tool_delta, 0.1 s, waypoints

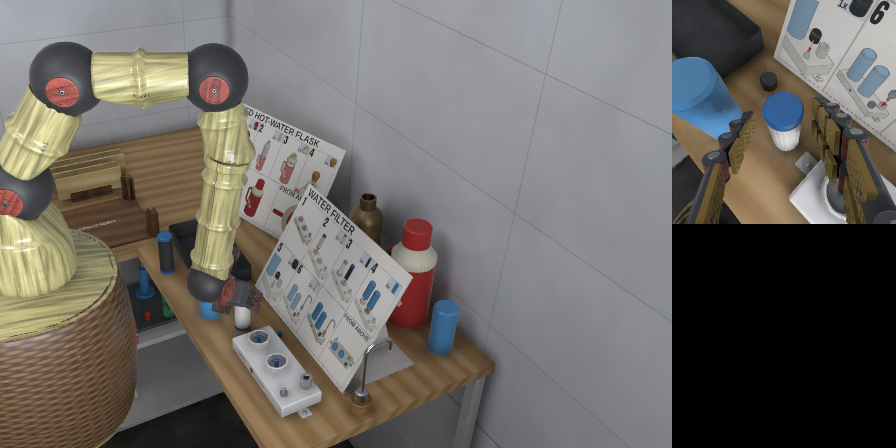R -159 1070 1302, 14 71 69, 98 1 -21, 60. Camera 1156, 3 55 84, 100 -5 0

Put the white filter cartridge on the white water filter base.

R498500516499500500500
